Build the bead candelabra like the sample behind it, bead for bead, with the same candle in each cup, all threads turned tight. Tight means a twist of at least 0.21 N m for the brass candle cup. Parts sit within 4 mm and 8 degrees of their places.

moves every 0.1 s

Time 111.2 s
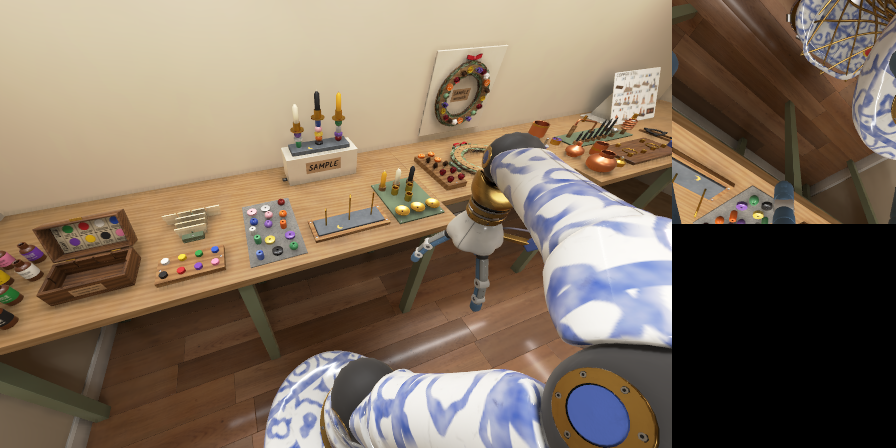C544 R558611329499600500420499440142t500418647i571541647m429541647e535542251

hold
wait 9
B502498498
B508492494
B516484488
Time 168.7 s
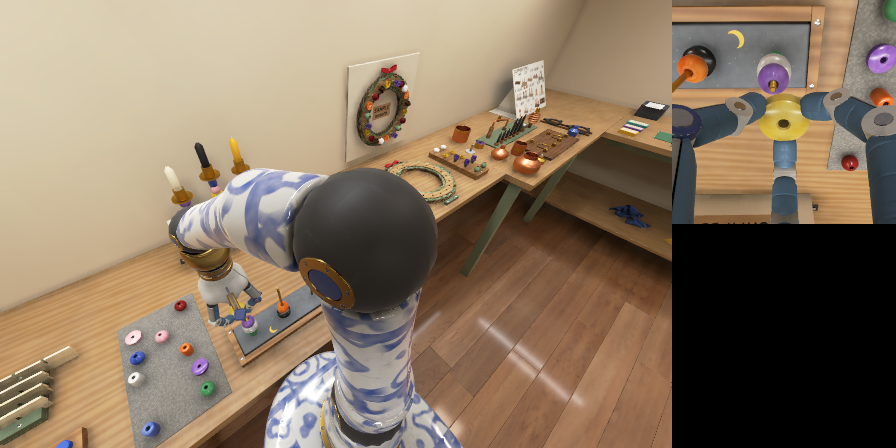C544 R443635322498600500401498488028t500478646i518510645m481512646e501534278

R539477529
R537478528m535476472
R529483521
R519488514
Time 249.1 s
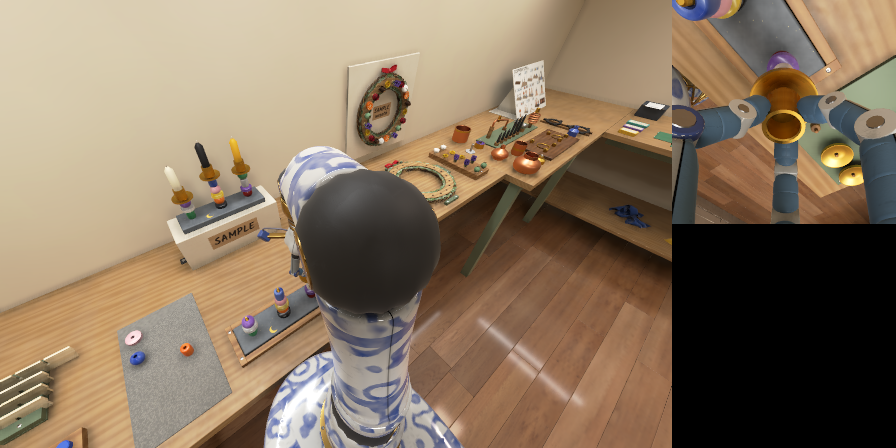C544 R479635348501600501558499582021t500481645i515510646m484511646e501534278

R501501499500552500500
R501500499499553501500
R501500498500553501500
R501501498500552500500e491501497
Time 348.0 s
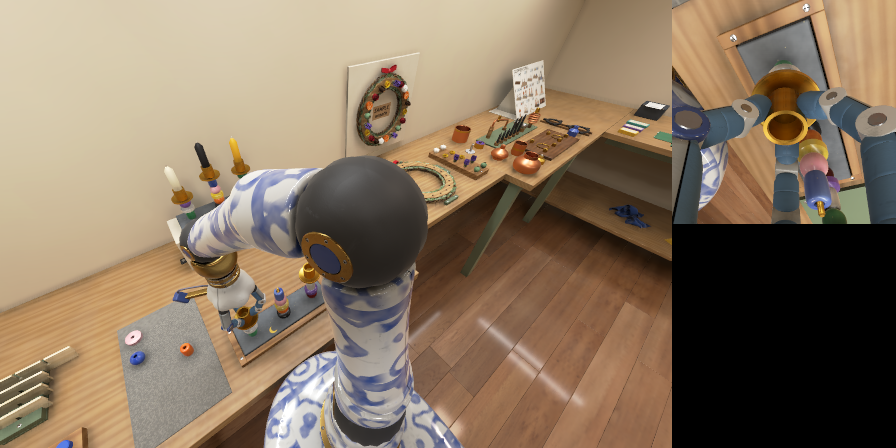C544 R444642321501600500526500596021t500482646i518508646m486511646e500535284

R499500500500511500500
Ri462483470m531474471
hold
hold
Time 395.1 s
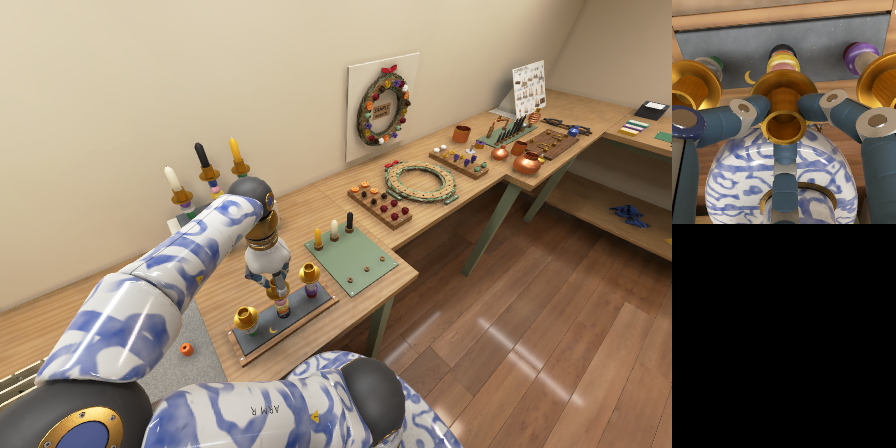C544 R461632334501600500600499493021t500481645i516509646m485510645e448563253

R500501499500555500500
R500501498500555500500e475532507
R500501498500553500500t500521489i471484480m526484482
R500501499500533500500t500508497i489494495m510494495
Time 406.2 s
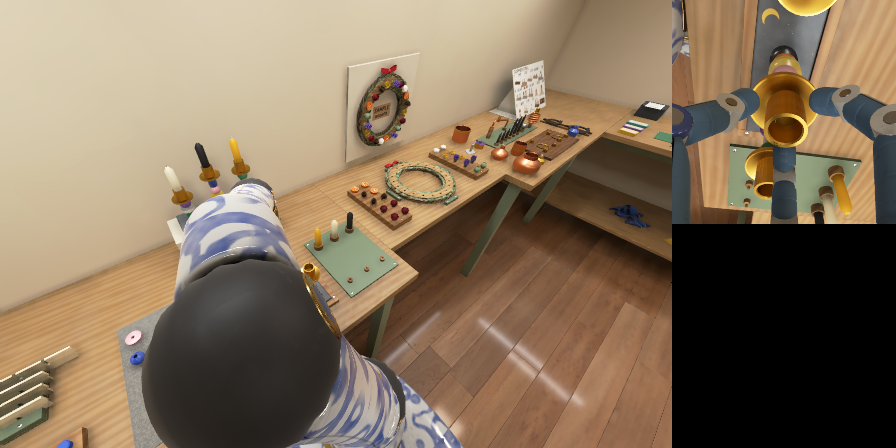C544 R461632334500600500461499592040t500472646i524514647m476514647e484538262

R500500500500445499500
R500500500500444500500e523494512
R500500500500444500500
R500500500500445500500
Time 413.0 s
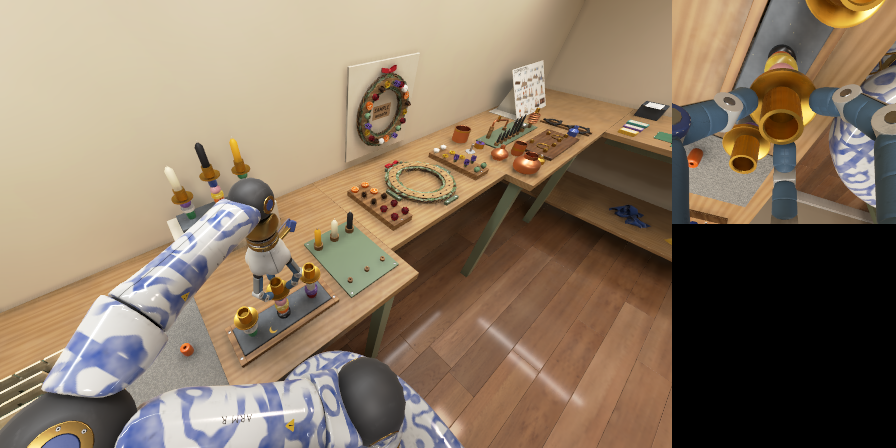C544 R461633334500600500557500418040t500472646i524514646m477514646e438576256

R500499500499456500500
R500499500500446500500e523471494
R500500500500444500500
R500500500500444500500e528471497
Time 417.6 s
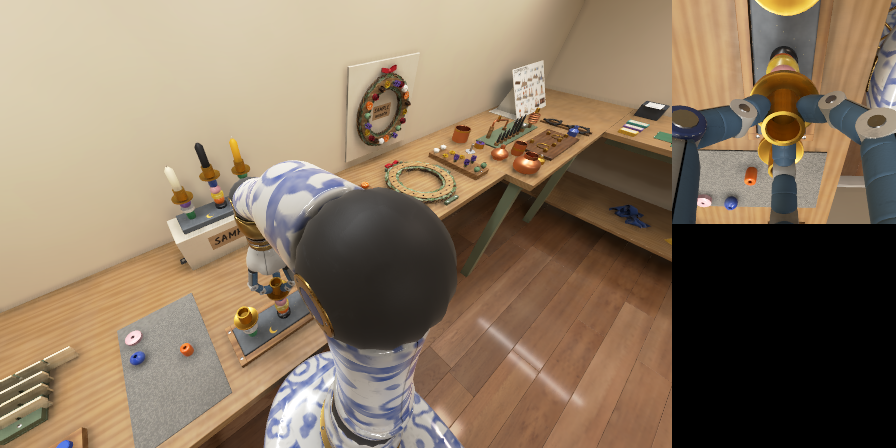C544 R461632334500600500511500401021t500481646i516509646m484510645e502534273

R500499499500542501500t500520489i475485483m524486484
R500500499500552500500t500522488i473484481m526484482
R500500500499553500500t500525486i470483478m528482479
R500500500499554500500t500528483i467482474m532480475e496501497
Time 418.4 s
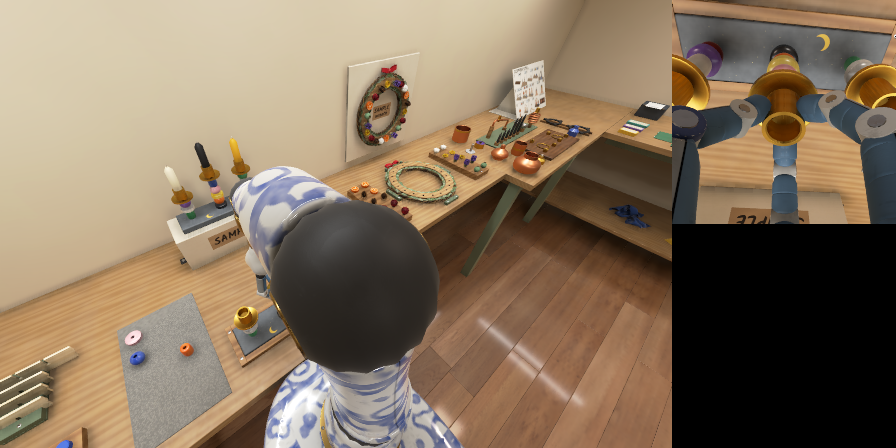C544 R461632334500600500402500479021t500481645i516509646m484510645e498535270

R500500500500553500500e491501494
R500500500500554500500
R500500500500553500500
R500500500500553501500e486503491
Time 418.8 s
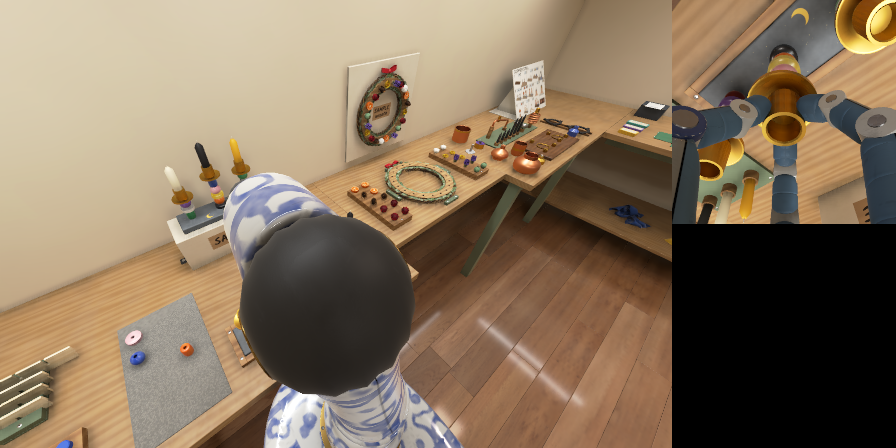C544 R461633334500600500422500563021t500482645i516509646m484510645e495535268

R500500500500553501500
R500500499500548500500e480506489
R501500500500541500500
R500500500500538500500e478507489
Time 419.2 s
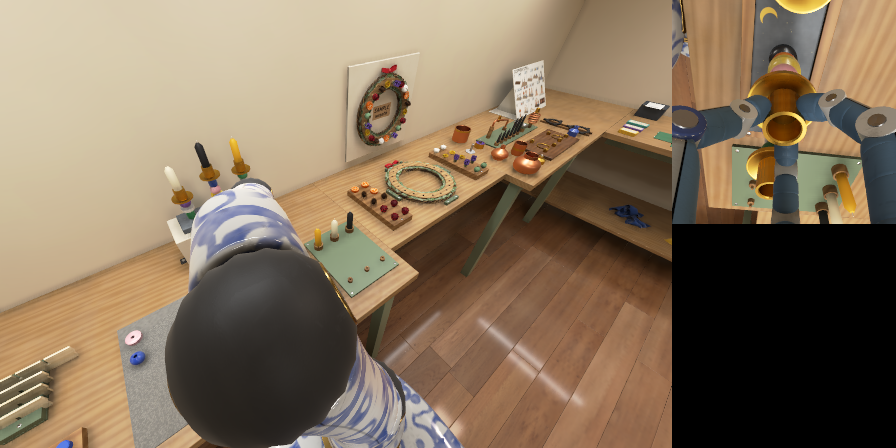C544 R461633334500600501480499598021t500482645i517509646m485511645e487537263

R500500499500535500500
R500500499500529500500t500528483m531477473
R500500499500522500500
R500500500500519500500
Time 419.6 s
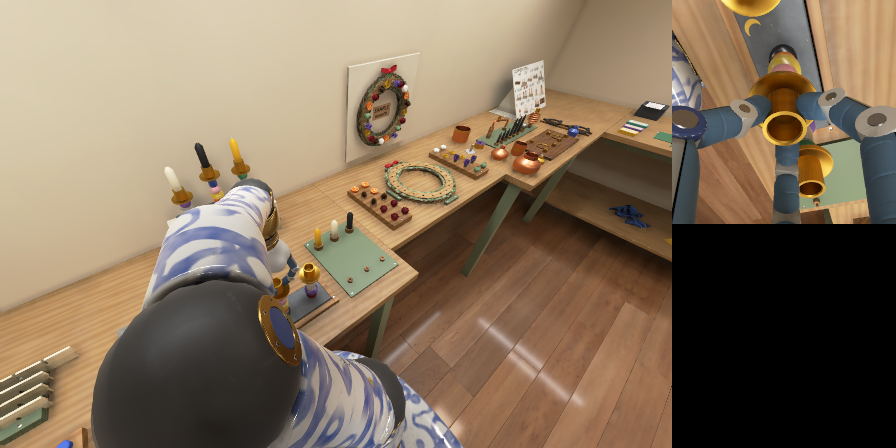C544 R461633334500600501520499598021t500482645i517508646m485511645e479540260

R500500499500517500500e486507495
R500500499500510500500i463483471m530476473
R500500499500504500500
hold
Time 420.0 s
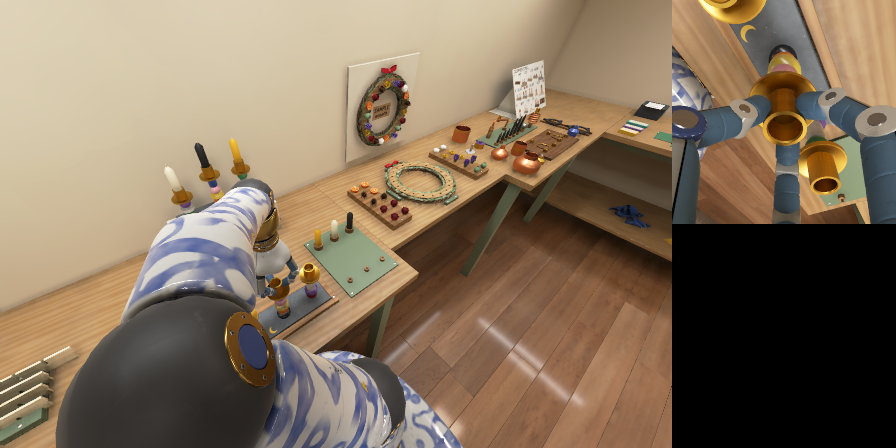C544 R461633334500600501533499594021t500482645i517508646m486512645e475542258

hold
Rt500515493i479491488m517487489
Rt500499500i499500500m501500500
Ri501500500m499500500
Rt500498500m498500500
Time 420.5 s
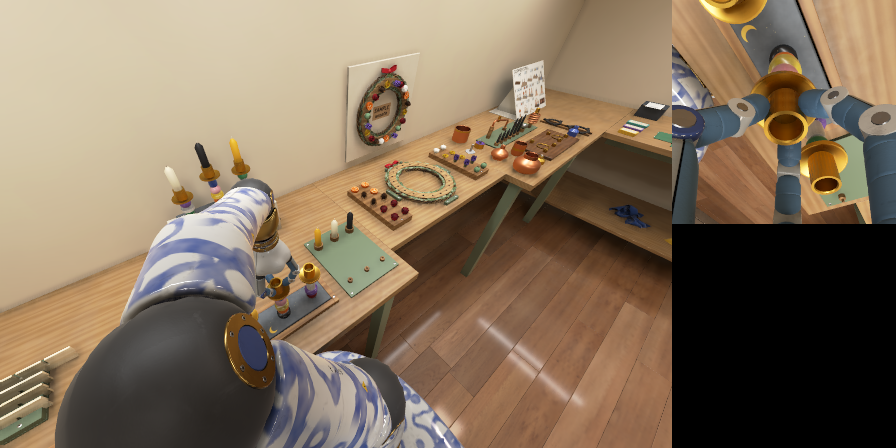C544 R461633334500600501533499594026t500480646i520509646m484514646e475542258

Rt500498500i500501500
Rt500498500i501501500m498500500
Rt500495500i505504500m494501500
Rt500495501i505505500m492501501
Rt500495501m494500501
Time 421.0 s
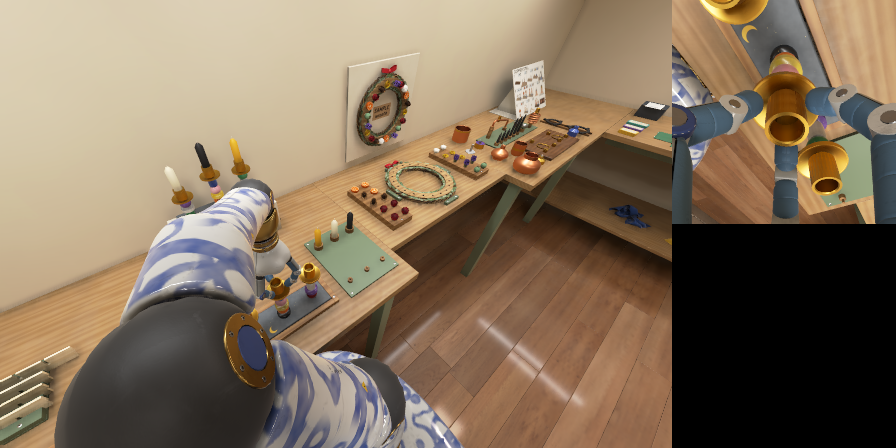C544 R461633334500600500533499594037t500474646i524513646m478514646e475542258

Ri501502500
hold
R500499501
R500498501500490500500
R500499500500471500500
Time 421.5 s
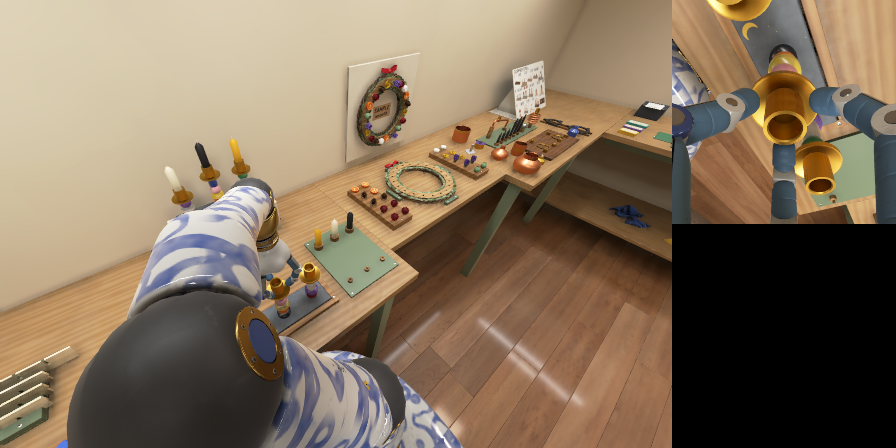C544 R461632334501600501527499596040t500473646i525514646m476514647e477542259

R500500500500458500500e527488511
R500500500500454500500
R500500500500464500500
R501500500500482500500
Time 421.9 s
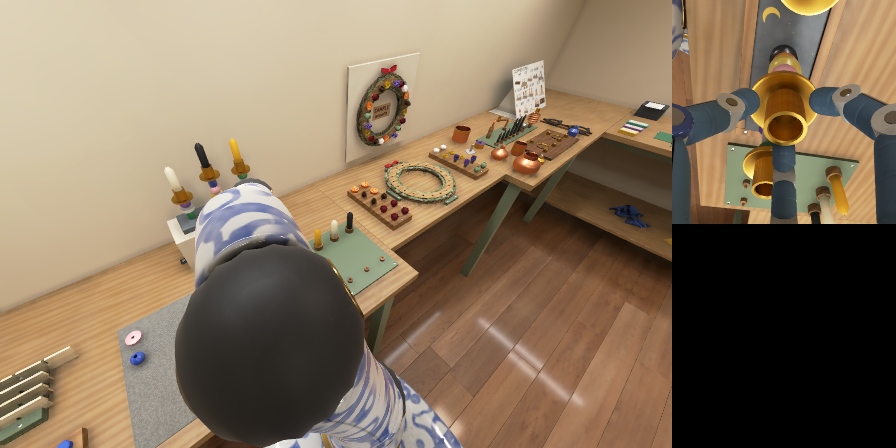C544 R461633334500600501468499595040t500472646i525514646m476514647e488537264

hold
hold
hold
R498499501
R497499501t500503500i498499500m502499500
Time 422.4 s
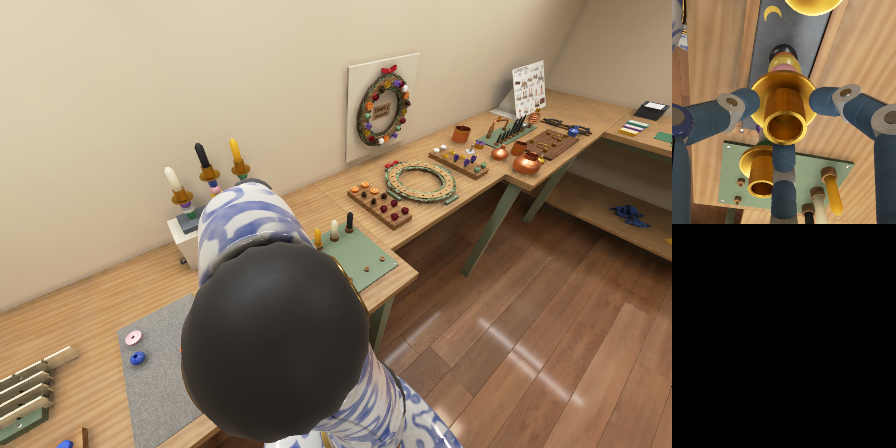C544 R461632334500600501465499594040t500472646i525514646m476514647e488537264

Rt500505500i496498500m504498500
Ri496498500
Rt500505500i496498500m504497500
Rt500505500i496498500m504497500
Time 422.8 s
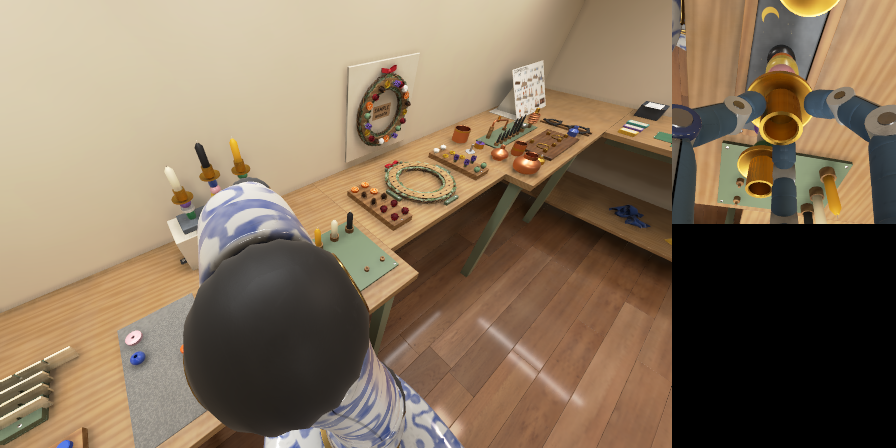C544 R461632334500600501465499594031t500478647i521512646m480512647e488537264

Rt500502500i496498500m504497500
Rt500499500i496498500m501500500
Ri496497500m500500499
Ri496497500
Rt500501500i500499500m502499500
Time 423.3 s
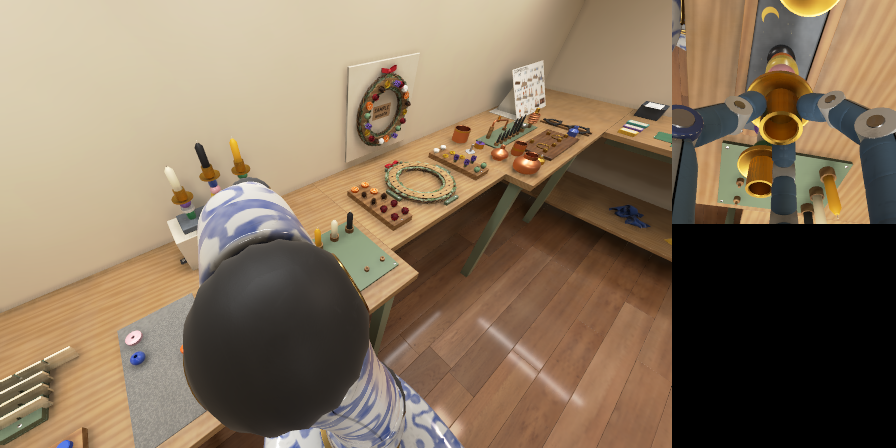C544 R461632334500600501465499594027t500477647i516509647m480511647e488537264

Rt500512495i487492492m515491493
Rt500522489i475486483m527485484
Rt500523488i473485481m528484481
R500500500i474485482
Rt500521489i475485482
R500500500500505500500
R500500500500511500500e492503497
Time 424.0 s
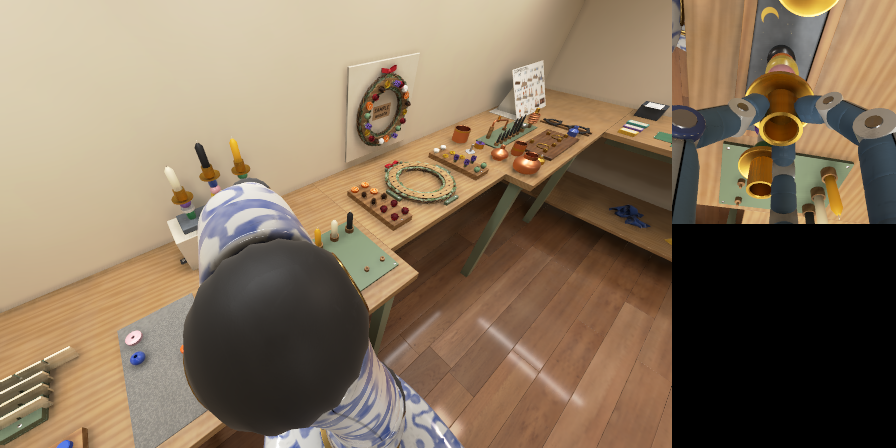C544 R461633334500600501467499595022t500480646i514508646m483510646e488537264

R500500500500514500500
R500500500500514500500
R500500500500514500500t500524487i470485479m529481479
R499500500500514500500t500527484i466484474m530479476
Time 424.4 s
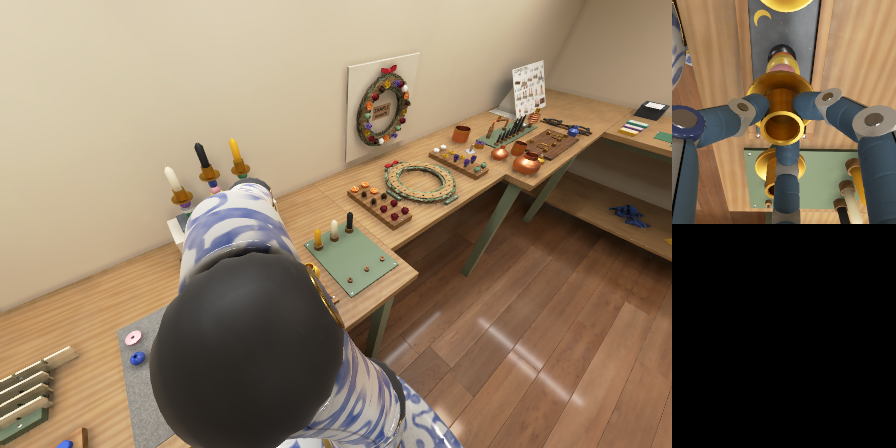C544 R461633334500600501488499599022t500480646i516506646m485512646e484538263

R499500500500514500500t500529482i463484470m532476472
R499500500500515500500e488505495
R499500500500515500500m531475473
R499500500500514500500i463485472
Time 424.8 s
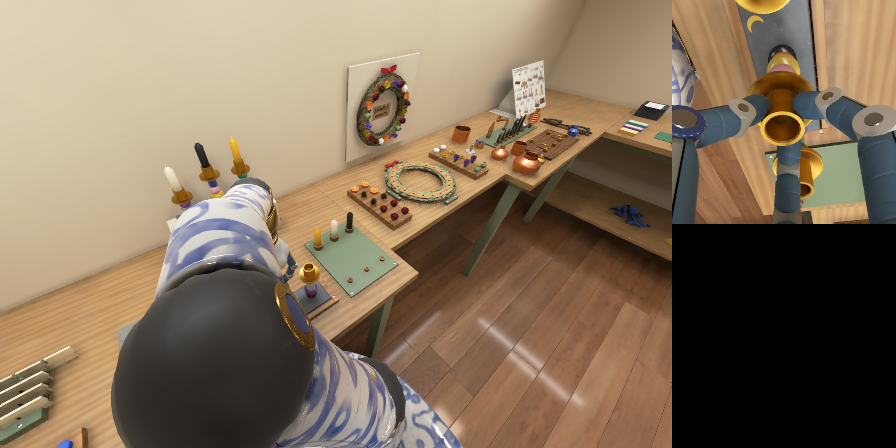C544 R461633334501600500509500600021t500481645i516506646m486512645e480540261

R499500500500514500500
R499500500500514500500i462486471m530474473
R498500500500509500500
hold
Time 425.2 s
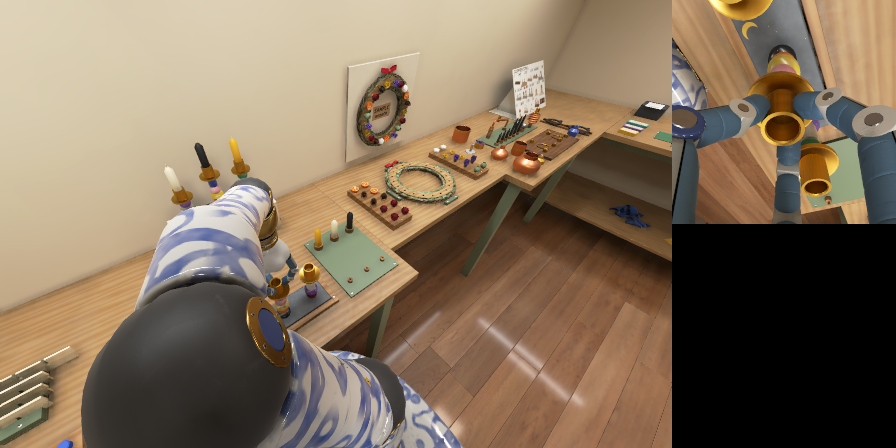C544 R461633334501600500525500597021t500481645i516506646m486512645e477541260

hold
R499500500500505500500t501528483i462486471m530473472
R499500500500508500500
R499500500500510500500
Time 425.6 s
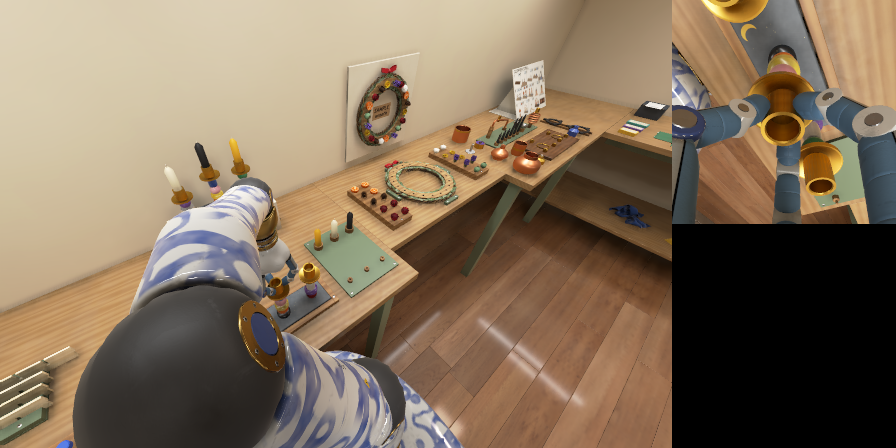C544 R461633334501600500531500595021t500481645i516506646m486512645e476542259

R498500500500510500500t501528483i461487471m529472472
R498500500500510500500
R499500500500510500500e490505496
R499500500500510500500
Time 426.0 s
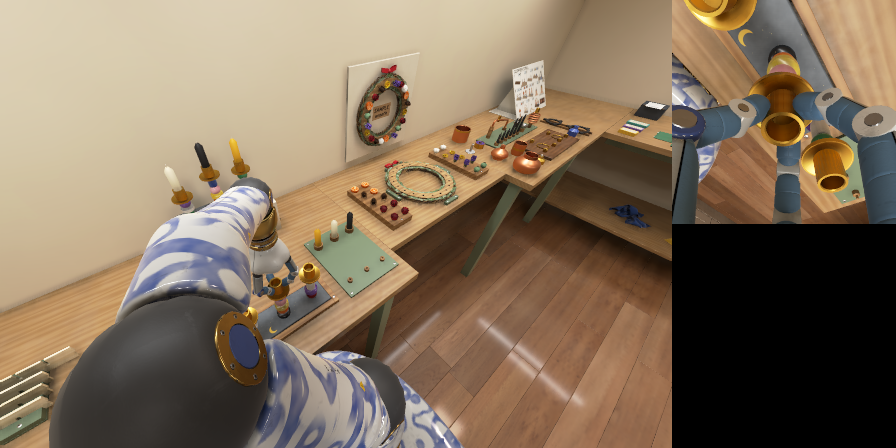C544 R461633334501600500543499590021t500481645i516506646m486512645e473543258

R499500500500511500500t501528483i461488471m529471472
R499500500500510500500
R499500499500510500500t501528483i461490471m529469472
R500500498500510500500t501528483i462491472m529468471
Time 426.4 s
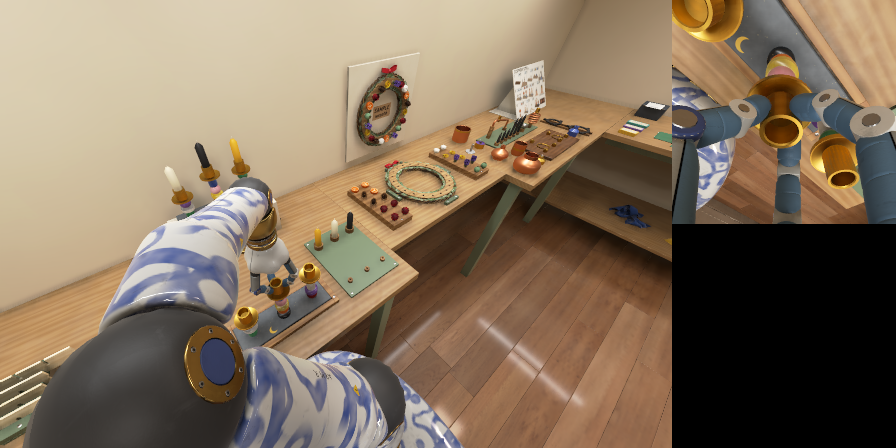C544 R461633335501600500556499583020t500481645i514505645m485514646e470545257

R500500498500510500500t501527483m529467470
R500500499500510501500t501527484i462492472
R501500499500511501500t501527484i461493472m528465470
R501500498500510500500t501527484i461494472
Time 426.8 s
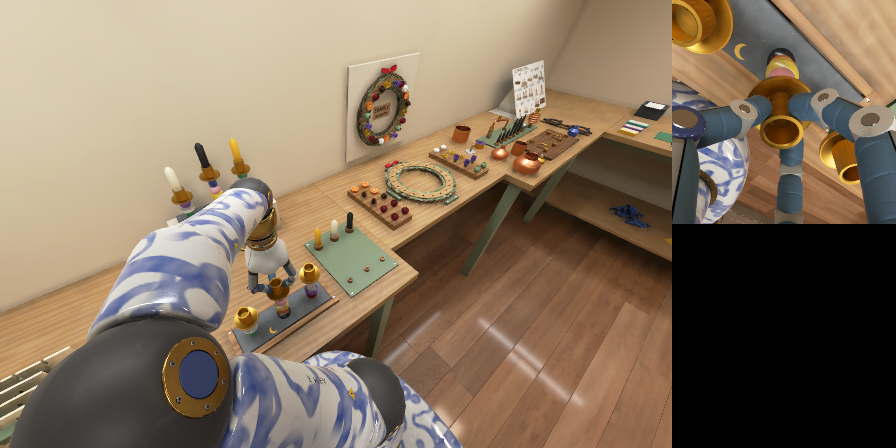C544 R461633335500600501565499576020t500482645i514504645m486515646e468546256

R500500498499509500500t501527484i461495472m527463469
R501500498499507500500t502527484i460496472m526462469
Rt502526484
Rt502527484i460497472m526461468
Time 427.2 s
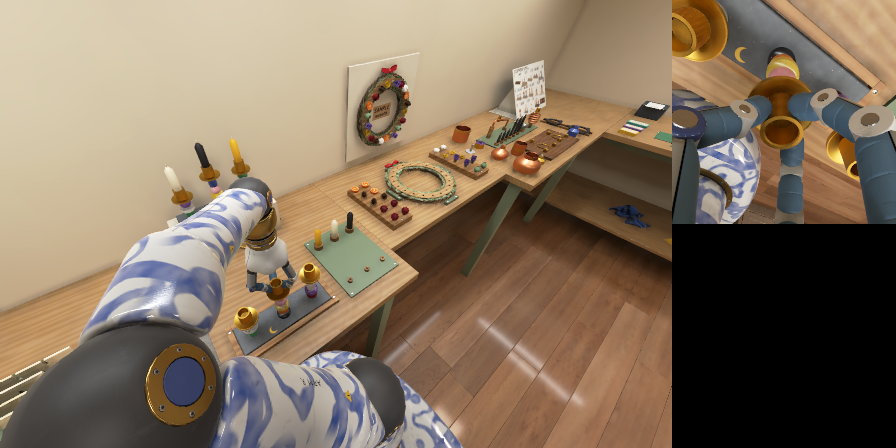C544 R461633335501600500573499569020t500482645i514504645m486516646e466547256

Rt502527484i460498472
Rt501521489i467496479m524467476
Rt500507497i489498495m510490495
Rt500499500i500501500m500500501
Rt500499500i500501500m498500500
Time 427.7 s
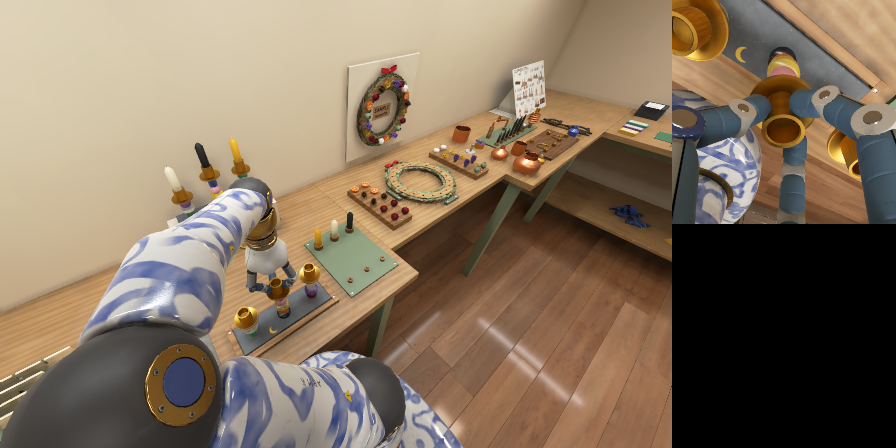C544 R461633334501600500573499568023t500481645i517503645m487517646e466547256

R500500499t500498500i500502500m497499500
Rt500498500m497499500
Rt500496500i501503500m496500500
Rt500498499i501503499m496500499
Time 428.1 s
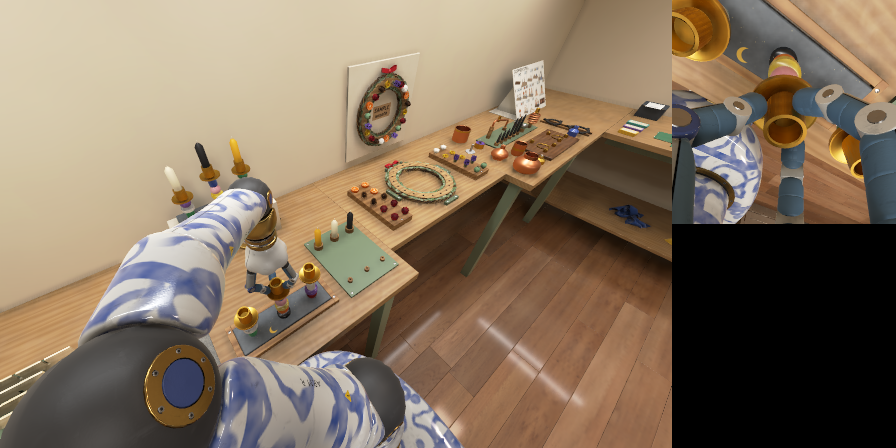C544 R461633334501600500573499568028t500478645i519505646m483518646e466547256

Ri501503499
Rt500501500m499500500
R500498500
R501492500i500499500
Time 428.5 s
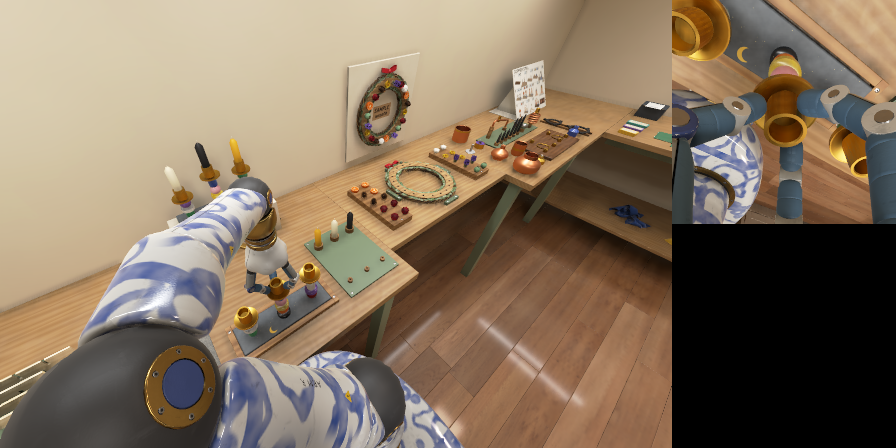C544 R461632334501600500574500568031t500478645i520507645m481518646e466547256

R501486500
R500489500i499499500e516491501
Rt500499500i501501500e530483507
Rt500497501i503504501m498498500e537481512
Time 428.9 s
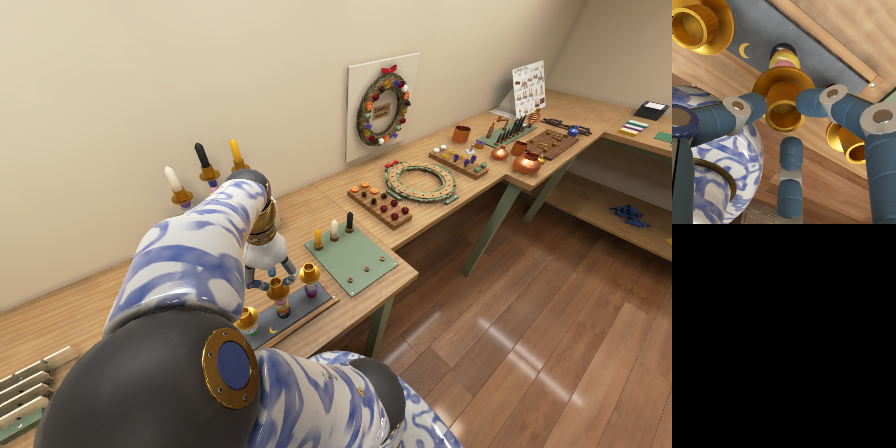C544 R461628334501600500574500568030t500478645i520507645m481518646e473544257

Ri503505501m497496500e537483514
Rt500497501i502505501e536485515
Re533488515
Ri501502501e529491514
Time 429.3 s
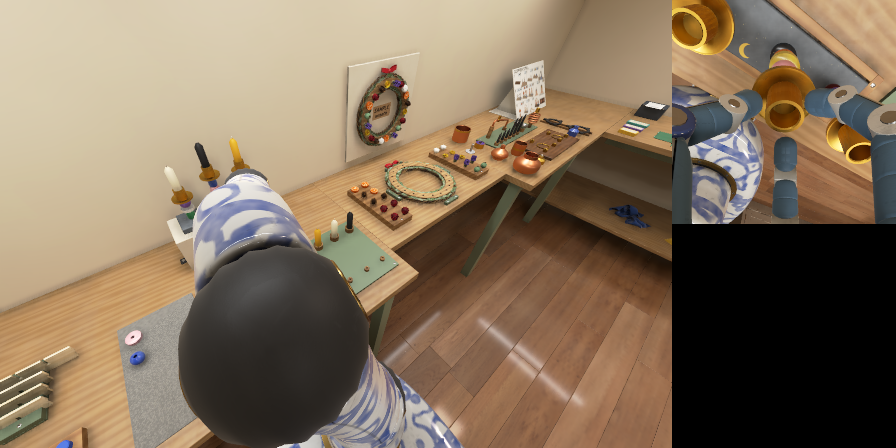C544 R461628334501600500573500568035t500474646i522512646m478514646e488537263

Rm499499501e525493514
Re521495512
R501495503500498500500t500503500i497499500m503497500e516497509
R504485509501494500500t500506498i491495496m508495496e510498505
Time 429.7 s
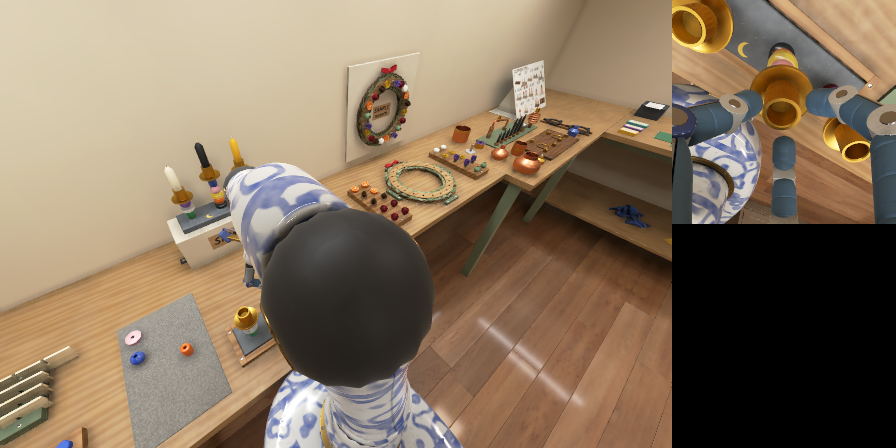C544 R461627335501600500572500570033t500476646i522512647m479512647e497535269

R508483518500490500500t500500501i499500500m502499500e507498510
R513493528500486500500t500504499i494497498m506497498e510498524
R517503536500483500500t500513495i484491492m516491492
R519507538500482500500t500502500i499499500m501499500
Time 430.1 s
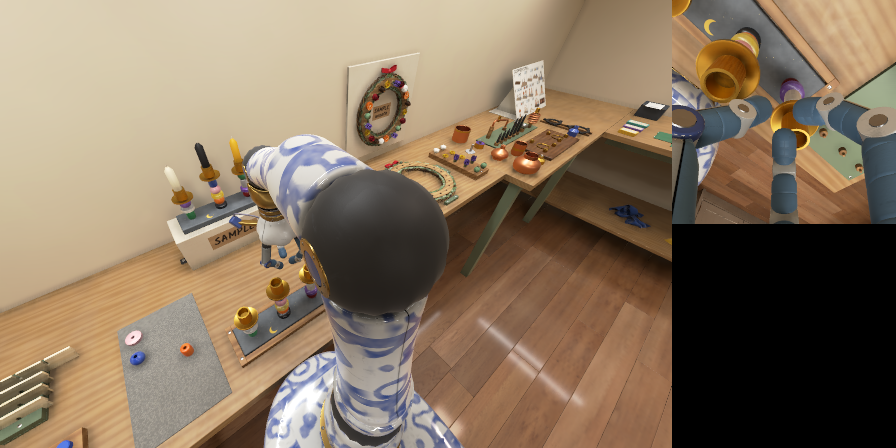C544 R466624346500600500558500582017t500482644i514508643m487508644e502534278

R518508538500482500500t500496502i506503503m494503503
R518509538501482500500
R518510537501482500500
R517510537501483500500
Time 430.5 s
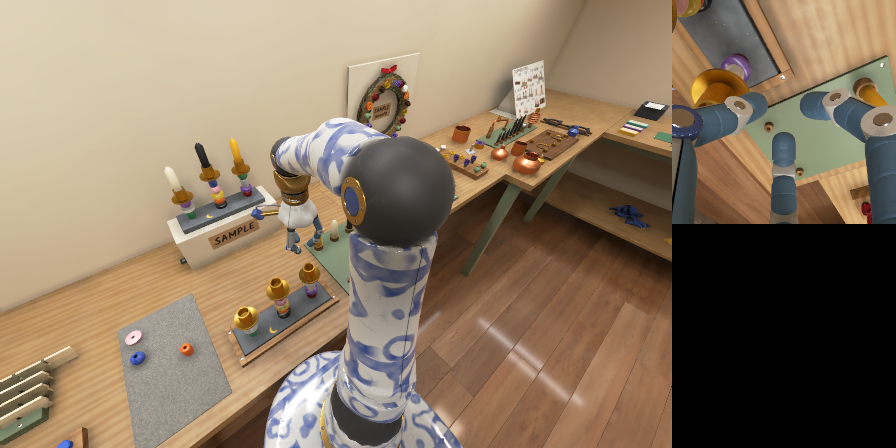C544 R475629364500600500530500595028t500478646i519511646m481511646e509537295

R517510537501483500500
R517509537501482499500e517514534
R518509537501482499500
R518510537501482500500
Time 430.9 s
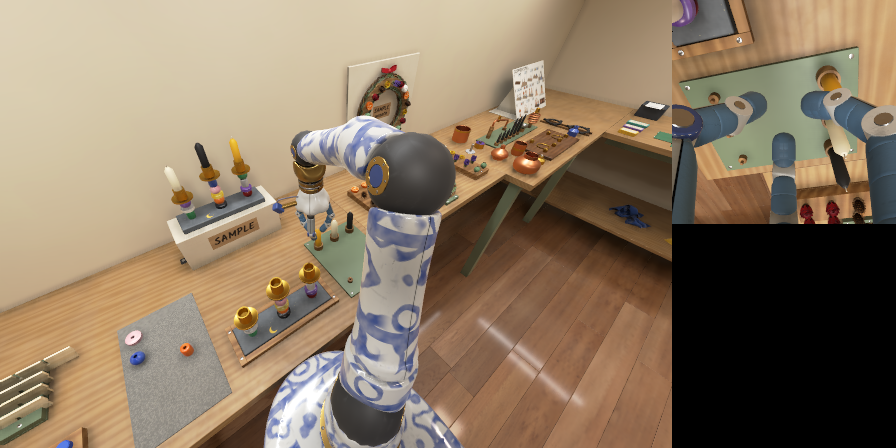C544 R483633380500600500504500600028t500478646i519511646m481511646e516543310

R518510537501483500500
R517509537501483500500
R517509537501482500500
R517510536501482500500
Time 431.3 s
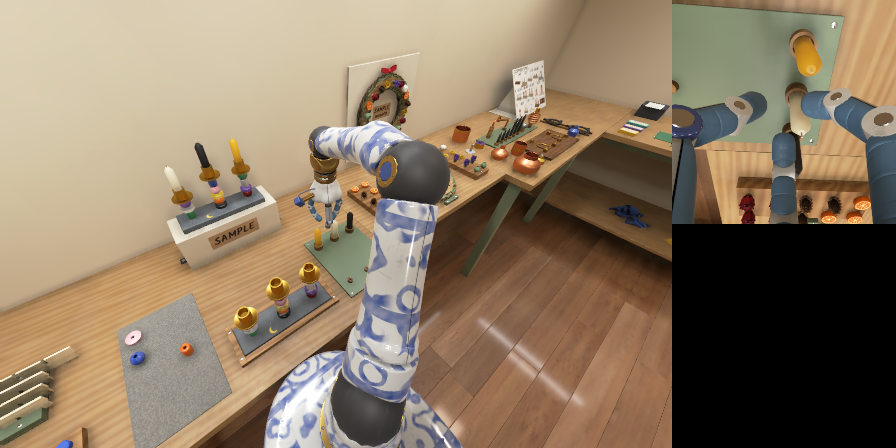C544 R490637396500600500477500597028t500478646i519511646m481511646e522551323

R516509532501484500500
R511506525501487500500
R507503515501491499500e505513512
R503501507e504506506
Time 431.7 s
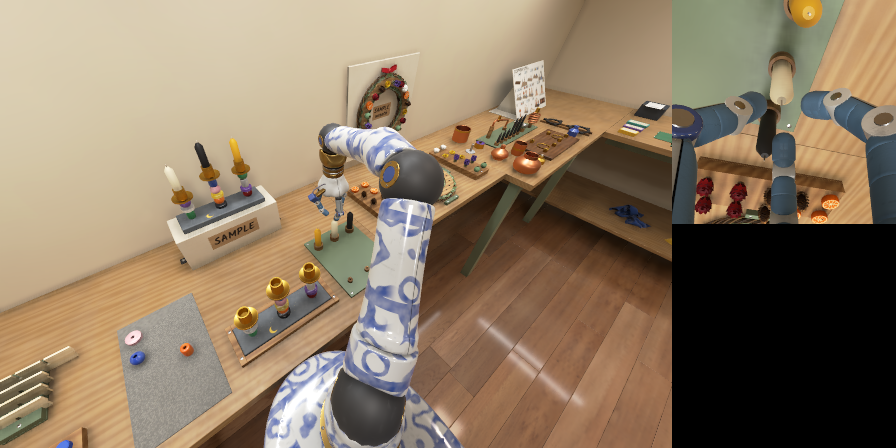C544 R494639405500600500462500592028t500478646i519511646m481511646e524559332

Re501501501
hold
hold
hold
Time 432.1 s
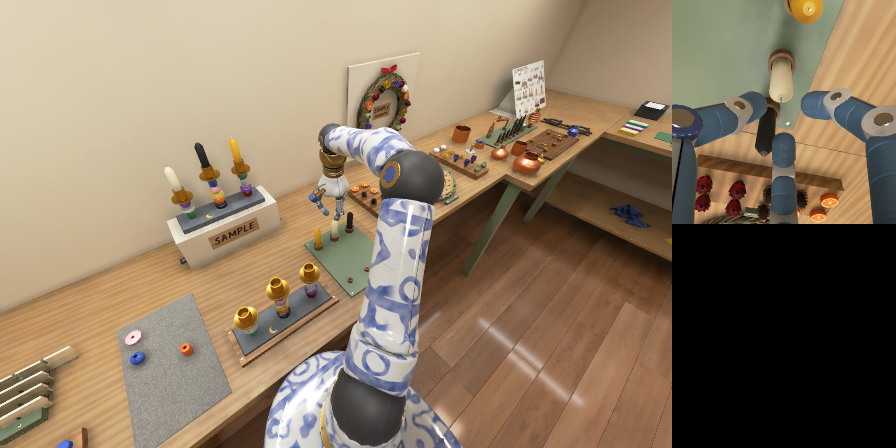C544 R495639406500600501461499592028t500478646i519511646m481511646e525560332

R496498492t500497500i502501500m498502500
R491495482t500493500i506504500m494504500
R485491469
R480488458
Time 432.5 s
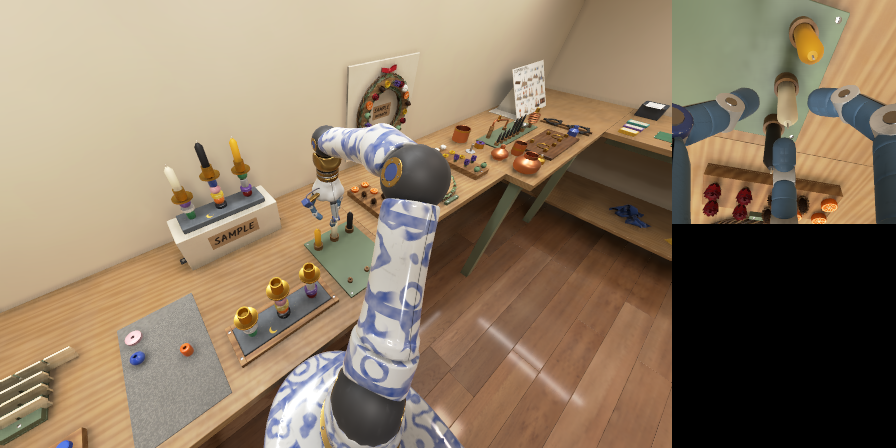C544 R490637396500600501461499592040t500472647i524514646m476514646e524554326

R478487453
R477487450499500501500
R477487451e490478463
R476486450
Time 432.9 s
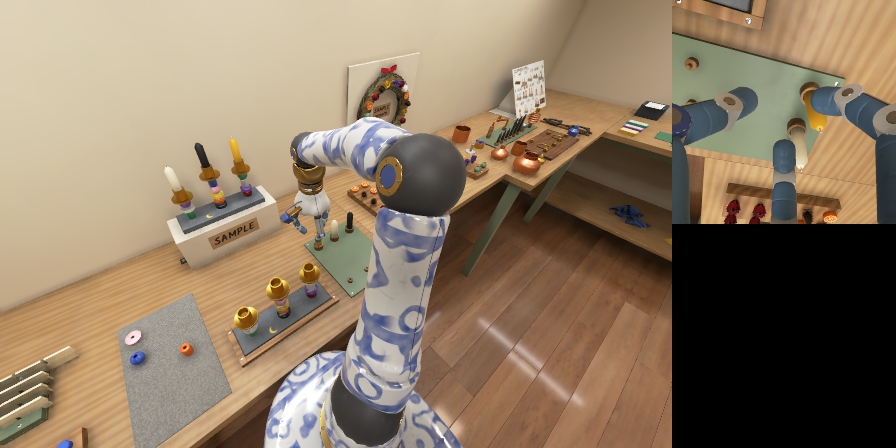C544 R480632375500600502461499592042t500471646i525515646m475515646e519543310

R477487450
R476487450
R476488450
R476489450
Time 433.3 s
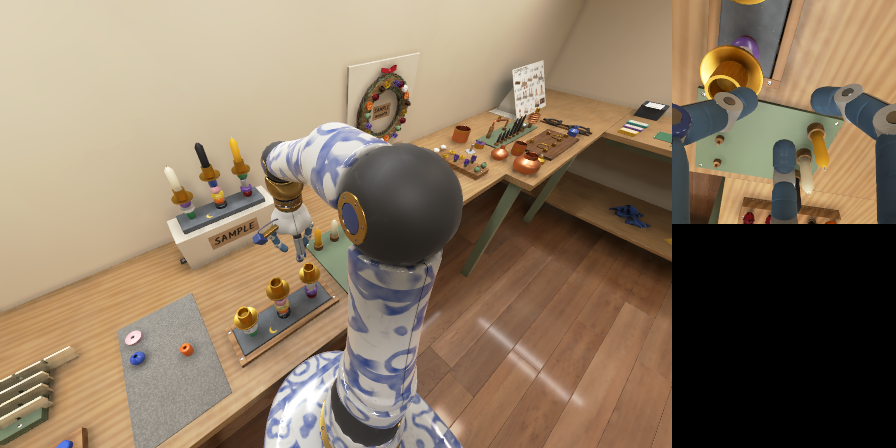C544 R471627356500600502461499592042t500471646i525515646m475515646e508535289

R476491450
R478492453
R483494464
R488497476
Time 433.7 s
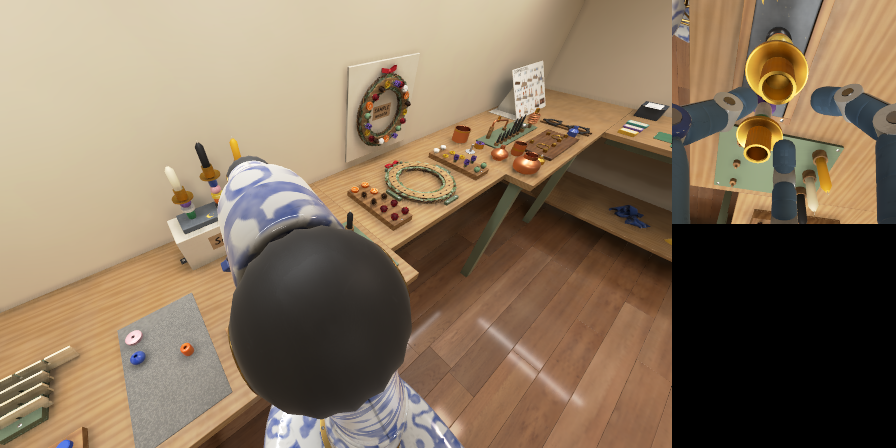C544 R462624336500600502462499592042t500471646i525515646m475515646e494536266

R494503488
R498509496e498500501
R500514500e500499507
R500516501
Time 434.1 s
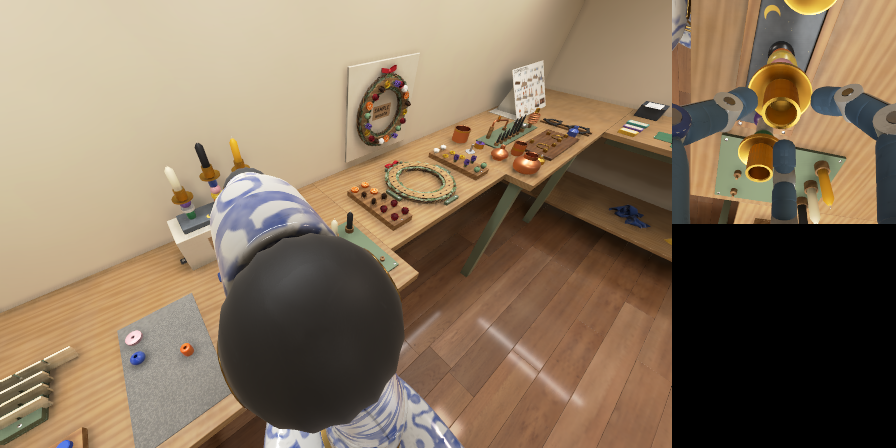C544 R461628334500600501462499592042t500471646i525515646m475515646e493536265

R500513500
R500509500
hold
R500501500
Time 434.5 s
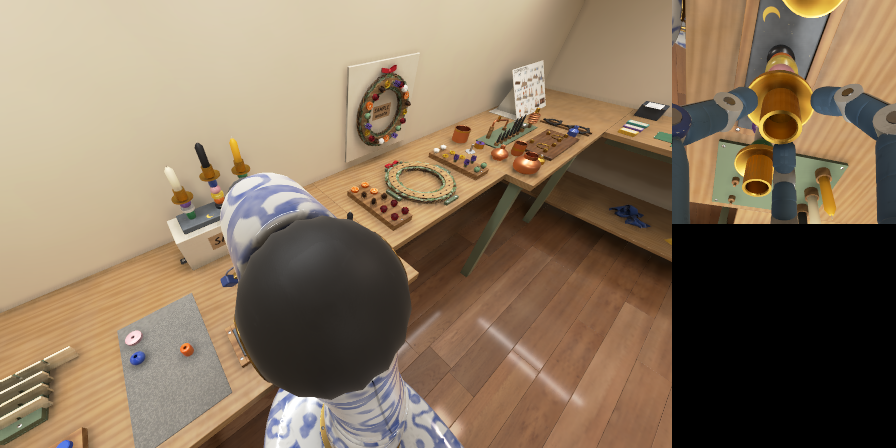C544 R461632334500600501462499592042t500471646i525515646m475515646e494535268

hold
hold
R500500501
R501501501t500503500i498499500m502499500
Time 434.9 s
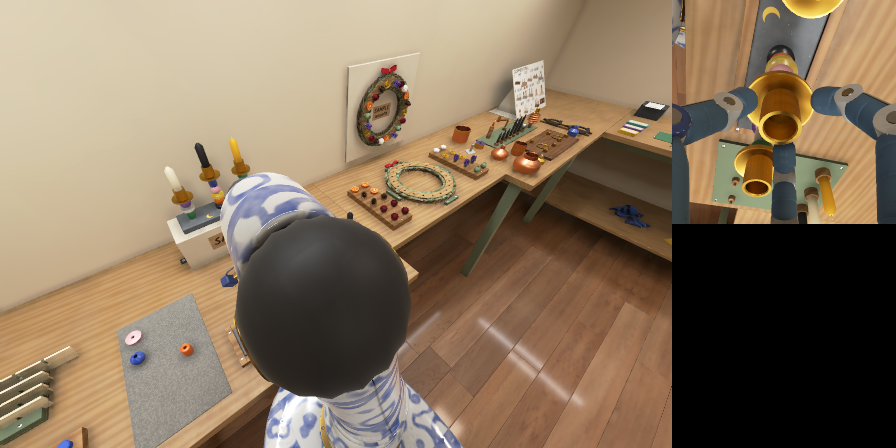C544 R461632334500600501462499592042t500471646i525515646m475515646e494535268

Rt500505500i496498500m504497500
hold
Rt500505500i496498500m504497500
Rt500505500i496498500m504498500
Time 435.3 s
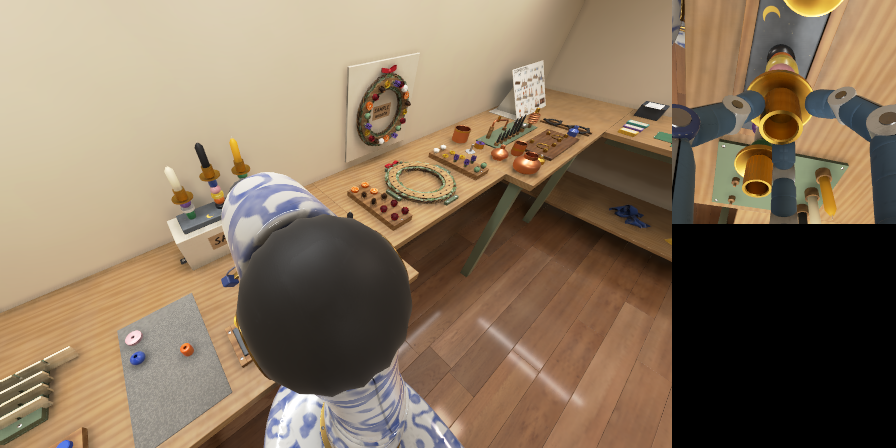C544 R461632334500600501462499592032t500477647i521513646m479512646e494535268

Rt500505500i496497500m504498500
Rt500499500i496497500m504498500
Ri496497500m501500500
Ri496498500
Ri498499500
